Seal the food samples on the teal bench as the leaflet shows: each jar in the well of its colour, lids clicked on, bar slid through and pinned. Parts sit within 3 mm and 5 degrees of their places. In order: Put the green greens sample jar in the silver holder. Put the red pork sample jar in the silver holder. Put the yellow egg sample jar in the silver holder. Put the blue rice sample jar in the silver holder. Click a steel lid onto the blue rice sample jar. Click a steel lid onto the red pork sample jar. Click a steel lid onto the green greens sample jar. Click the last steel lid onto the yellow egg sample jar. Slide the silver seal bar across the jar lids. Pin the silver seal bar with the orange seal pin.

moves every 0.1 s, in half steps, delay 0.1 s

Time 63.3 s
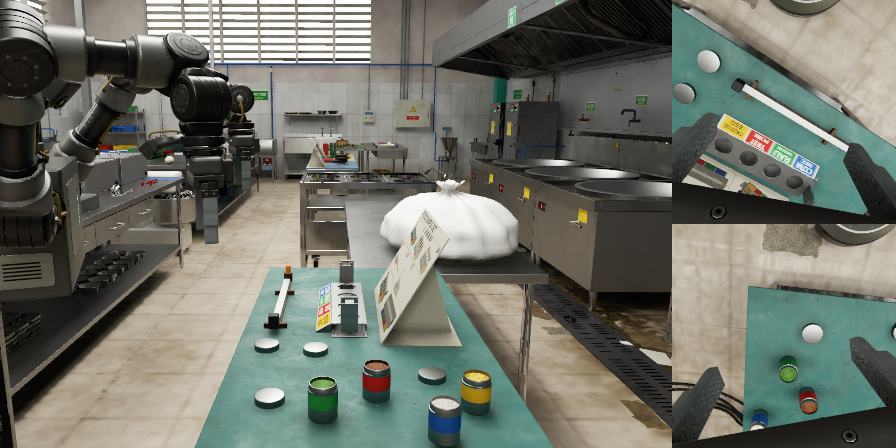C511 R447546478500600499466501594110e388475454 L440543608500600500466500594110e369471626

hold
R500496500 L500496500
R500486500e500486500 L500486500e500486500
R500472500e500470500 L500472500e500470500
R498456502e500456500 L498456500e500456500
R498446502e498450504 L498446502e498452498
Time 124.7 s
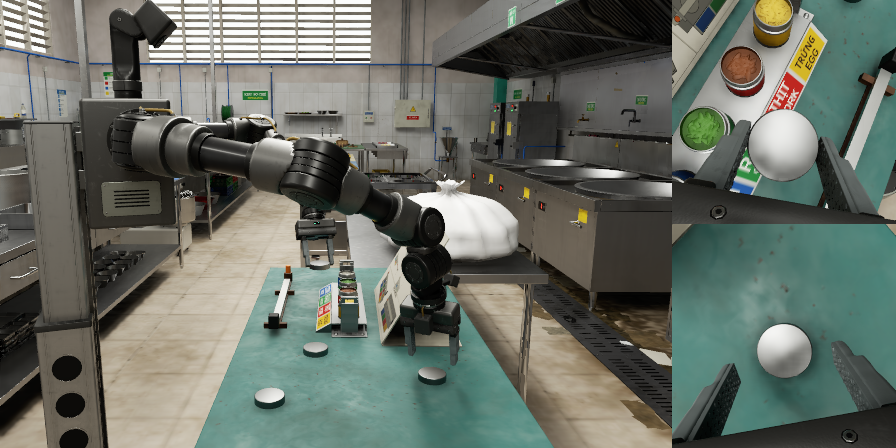C511 R551621523513597522587500450080e492522487 L493600639513586452403500474057e438510706

L574510600
L569530592
L548554563
L528562534
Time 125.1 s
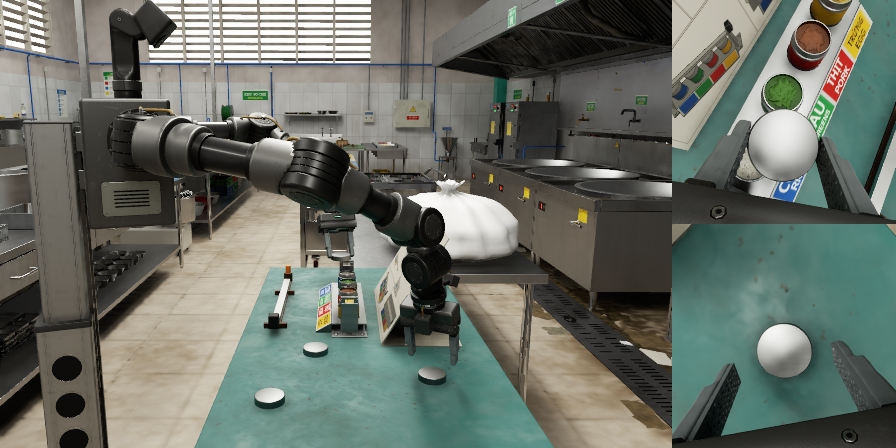C511 R551621523513597522587500450080e492522487 L508604659513586451403500474057e441514701

L509546511
hold
L500502500
hold
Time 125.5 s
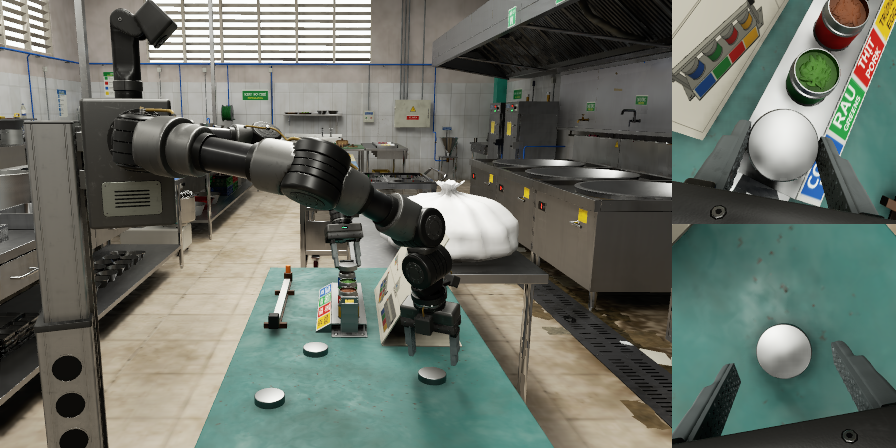C511 R551621523513597522587500450080e492522487 L509610660513587452403500474057e442518699

hold
L498502502
L496504503
L496510503
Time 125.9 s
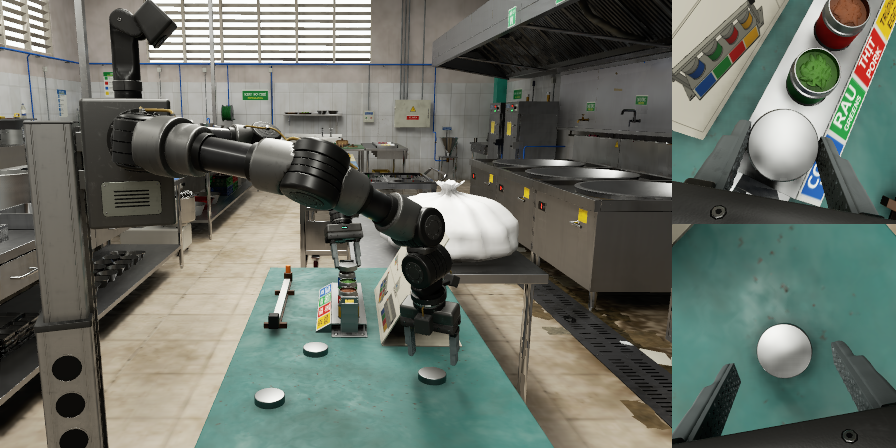C511 R551621523513597522587500450080e492522487 L509610661513587452403500474057e442519699

L498514502
L500518500
L500520500
L498522500
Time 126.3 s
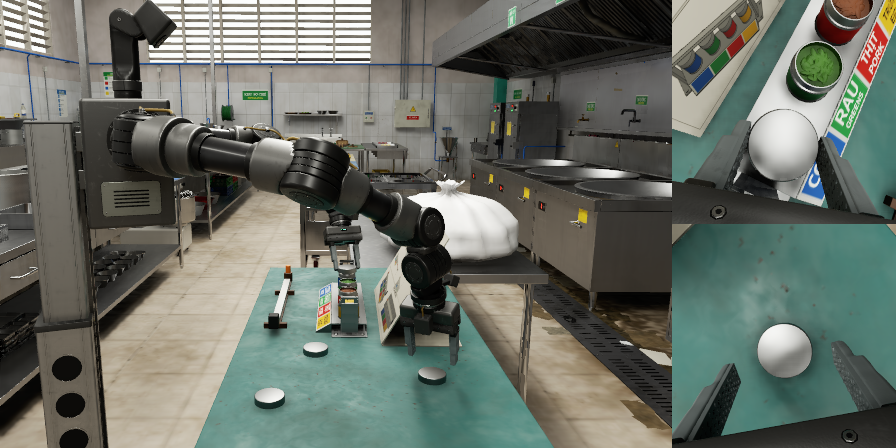C511 R551621523513597522587500450080e492522487 L509613661513587452403500474057e442521699

L500522500
L500520500
L500524500
L500526500
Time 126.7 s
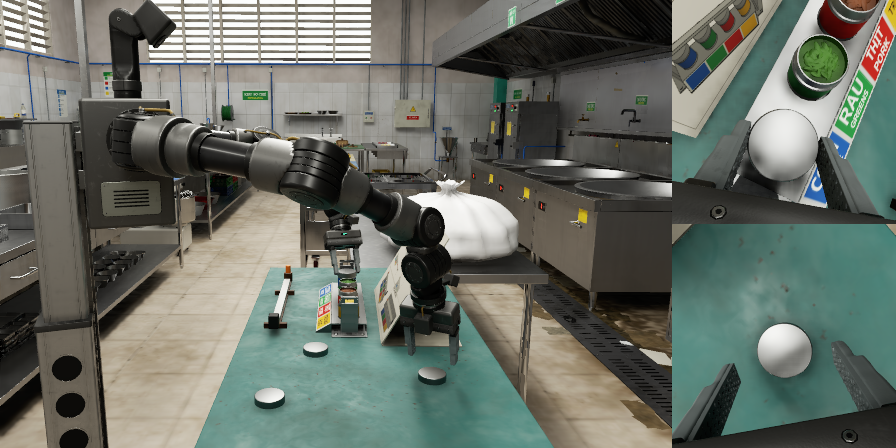C511 R550620523513597523587500450080e492522487 L509615661514586451403501474057e443523698

L500528500502500502500
hold
hold
R505524505 L500514500
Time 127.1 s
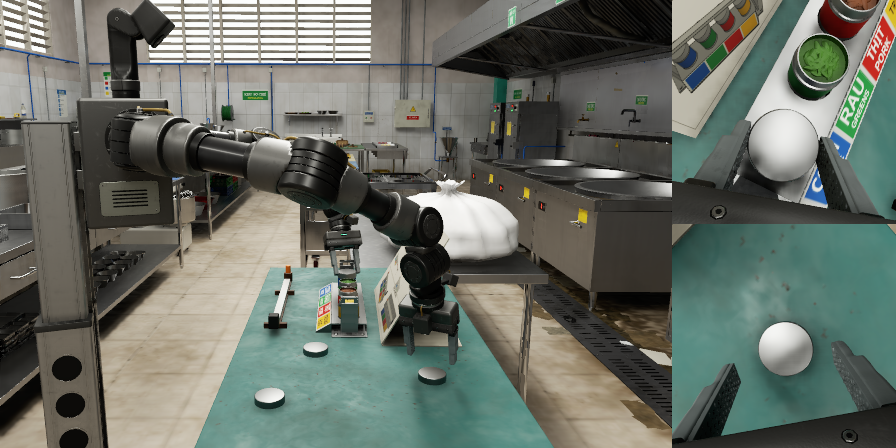C511 R550620523513597523587500450080e492522487 L509616661514586451403501474057e443523697

R507544507 L498506500502500502513
R509558509 L500504500
R507550509
R503534504
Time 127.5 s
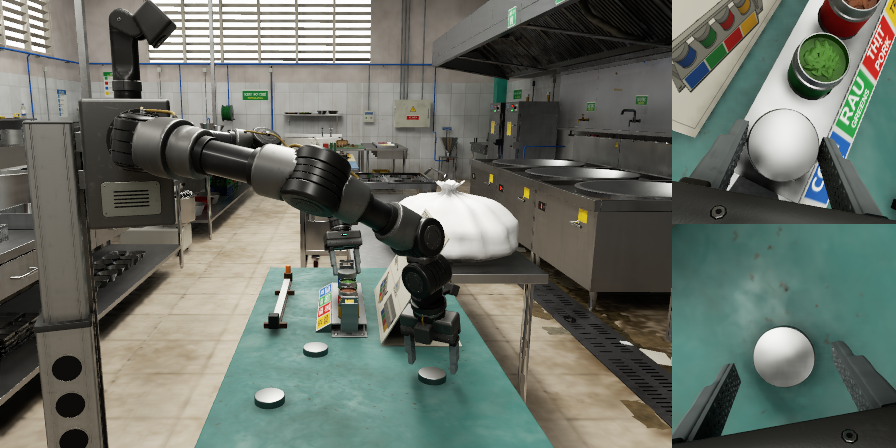C511 R552629524512597522587500450080e493528492 L509616661513587452403500474070e443523697

R500518500500500500460 L496496499
R500506500500500500460
R498502502500500500460 L500494502
R500500502500500498460 L500474500
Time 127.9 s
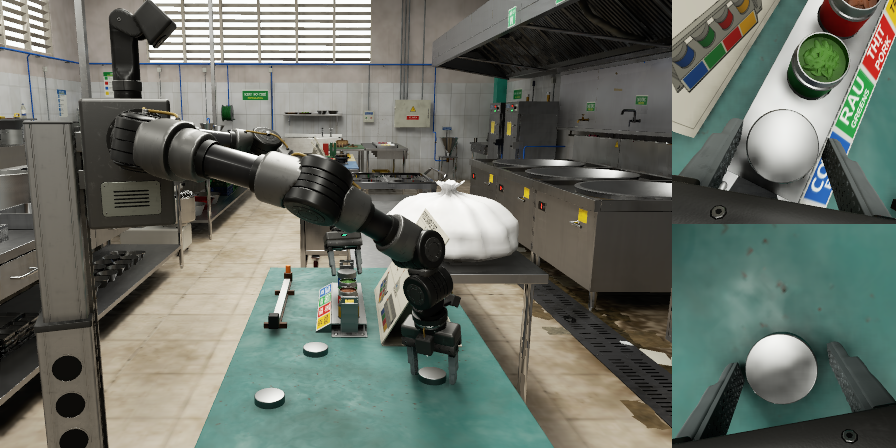C511 R552632524512597522587500450058e493530493 L509616661513587452403500474070e443523698

R500500500500500498490 L494452499502496500510
R500500500500500500490 L474440497508488503500
R498494500500500500490 L450446494513480506500
R498466502 L436456494517476506500
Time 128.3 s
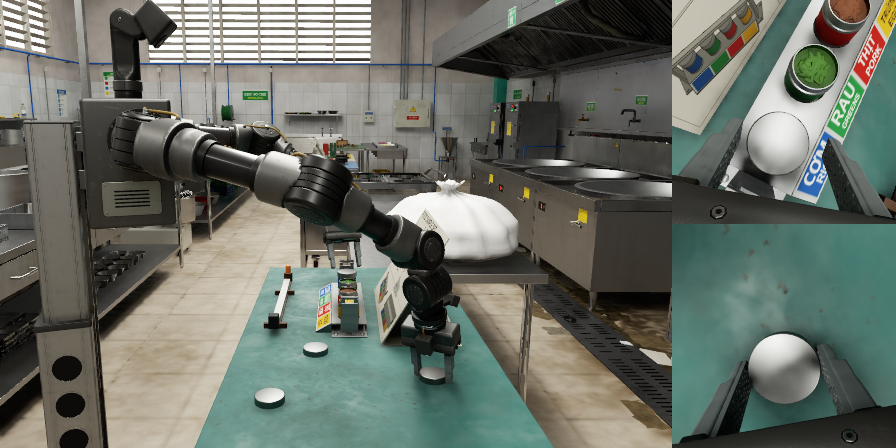C511 R552632524513597523587500450057e493529493 L506607661514588455405500469080e439514704

R497430506 L432468493521472509500
R491398519 L430472493521470511500e484450518
R481390538 L429474491519472510500e489456511
R472396563 L433476491515476510500
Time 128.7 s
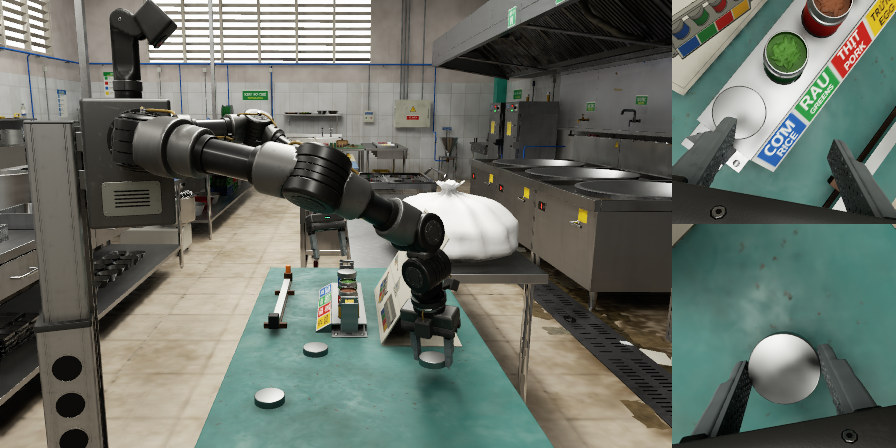C511 R551618527513596523587500450057e492518487 L493601659516594470413500452080e435504710

R463412584 L439482492513482508500
R457428601 L462488497507490505500
R451444611e515466536 L482496500e498492500
R449462614
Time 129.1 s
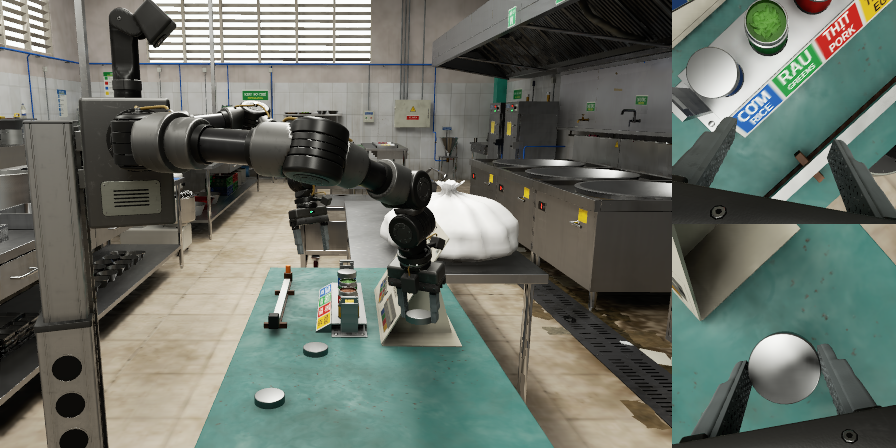C511 R542601545513597523587500450057e493510489 L483598658515597479418500442080e433501711

R448472618
R446480620
R446486620
R446492622
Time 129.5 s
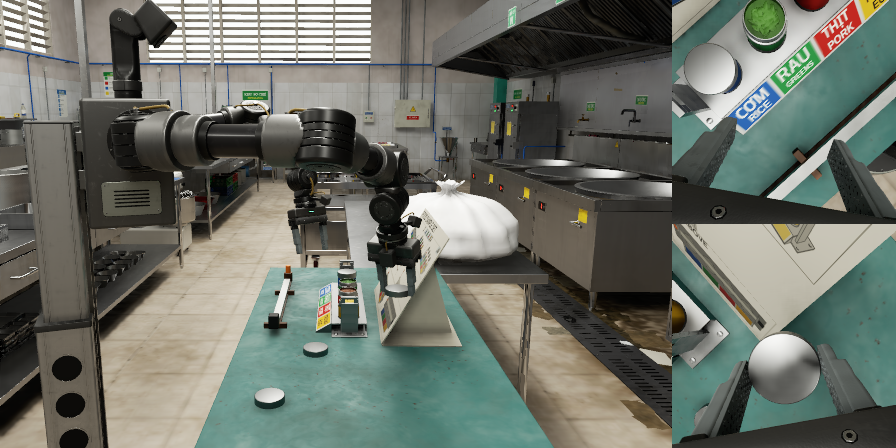C511 R534596565513597523587500450057e497508502 L483598658515597479418500443080e433501711

R446496622
R446500620e515498601 L500500500
R446504620 Le500502500
R446512618
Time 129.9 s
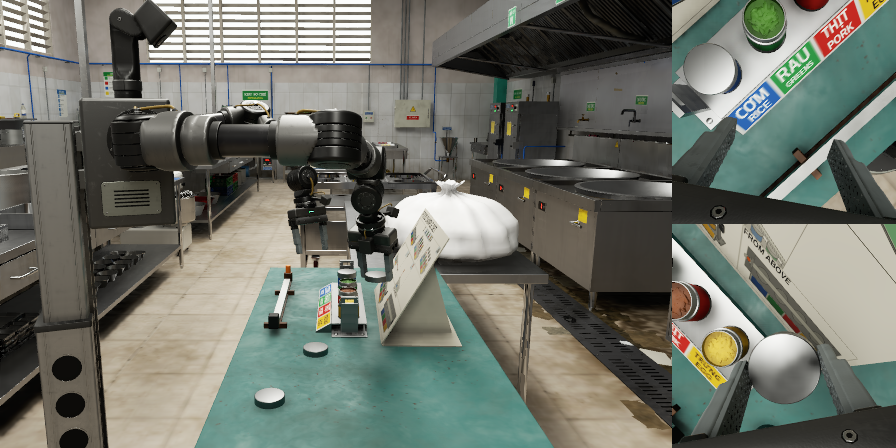C511 R524596589513597522587500450057e501508520 L483597658515597479418500443080e434500710

R444524618
R451530615e493520614
R455550601
R466562572
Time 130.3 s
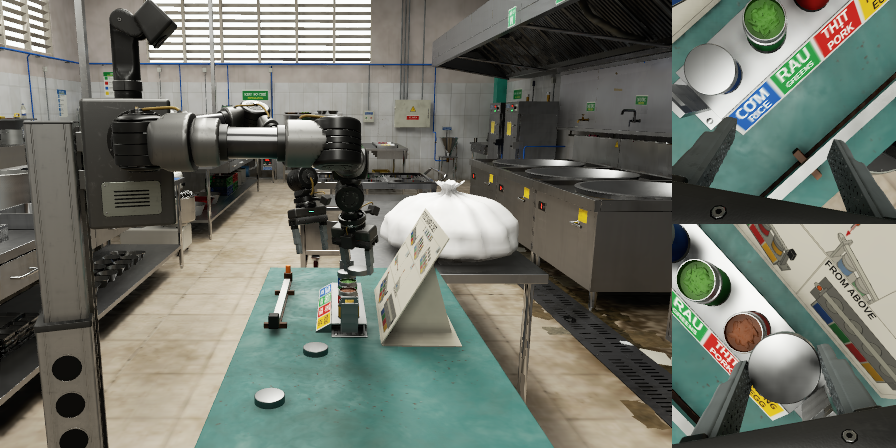C511 R514601611513597522587500450057e500514542 L483598658515597479418500443080e433502711

R480562542
R494542515
R498518504
hold
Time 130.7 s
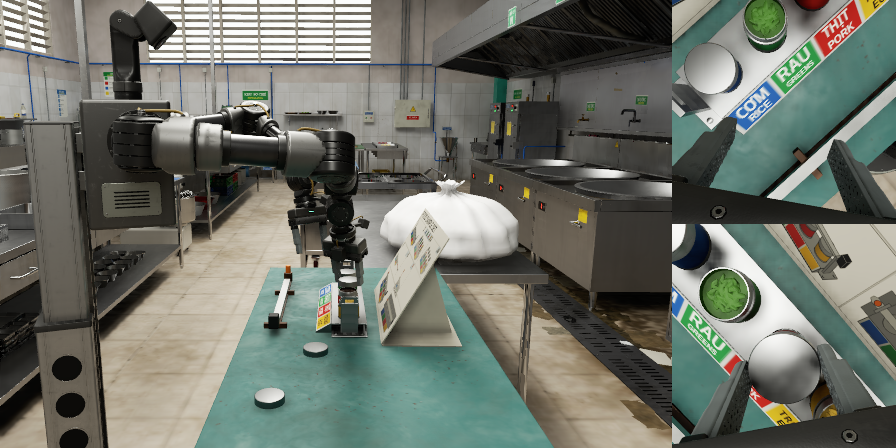C511 R510611619513597523587500450057e498520548 L483598658515597479418500443080e433501711

hold
hold
hold
R500508500
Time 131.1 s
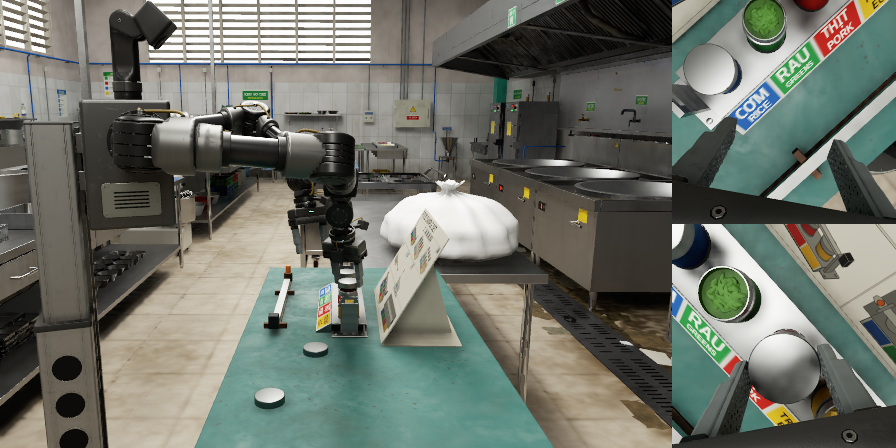C511 R510611620513597523587500450057e498520548 L483598658515597479418500443080e433501711

R500516502
R498522502
R500520502500502500500
R500522500
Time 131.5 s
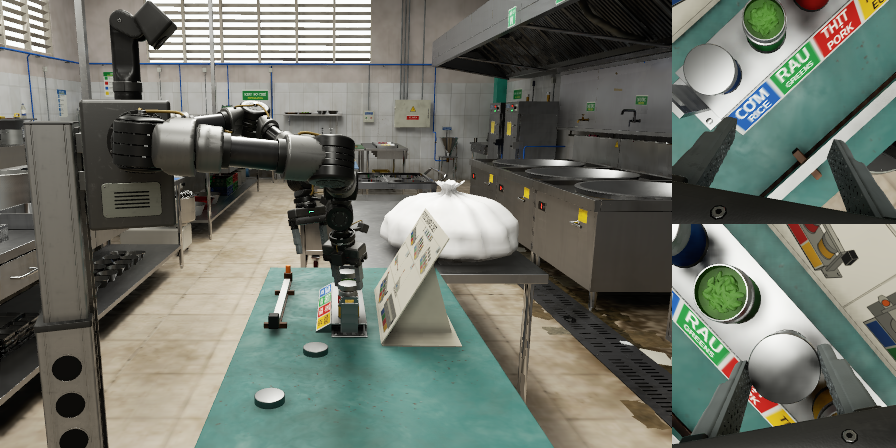C511 R510614620513597523587500450057e497522549 L483598658515597479418500443080e433501711

R500522500
R500522500
R500522498
R500524498
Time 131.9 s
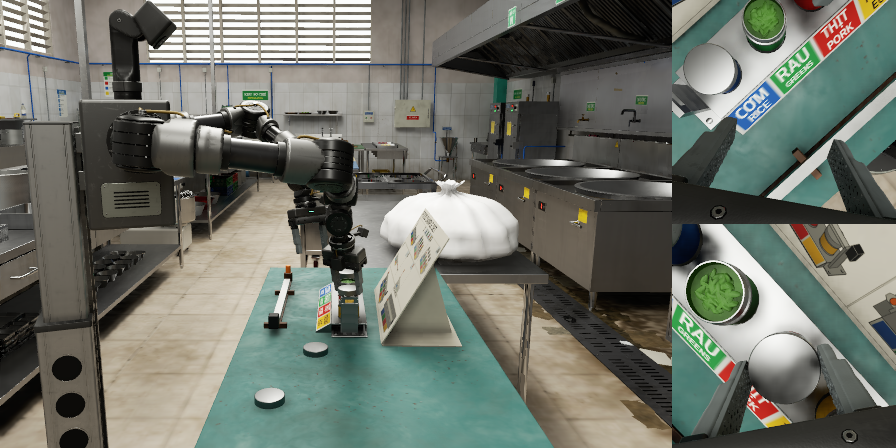C511 R510616620513596523586500450057e497524549 L483597658515597479418500443080e433501711

R500526498
hold
hold
R500514500 L502462498498498500500
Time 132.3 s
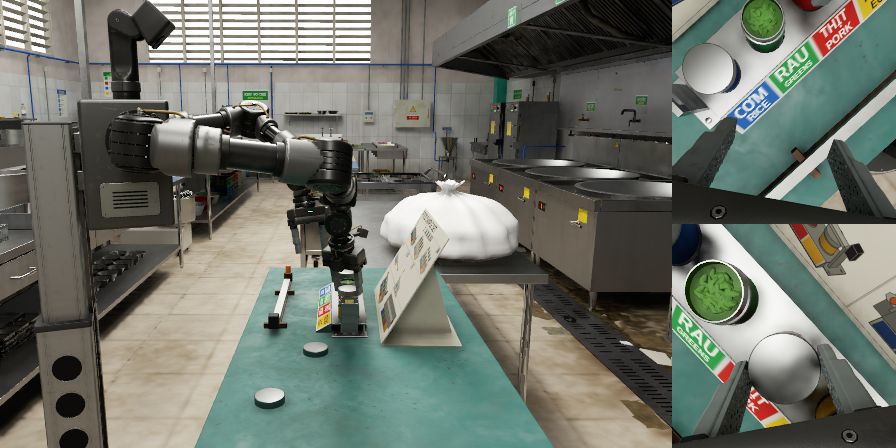C511 R510617620514596523586500450057e497524549 L482597658515597479418500443080e433502711

R500506500498500502513 L499420492
R500504500 L490384481496498498500
L476378467494498497500
L460380448493498495500e473422503
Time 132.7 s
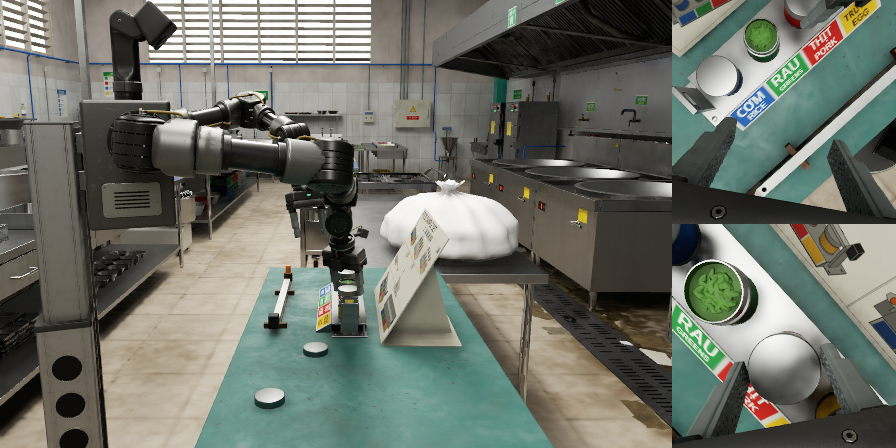C511 R510617620513597522586500450070e497525549 L481579655517596477419500441080e429490713

L448392433493496495500
L436408417493496495500
R500494498 L429426406491496495500
R500468498 L427442398491496495500
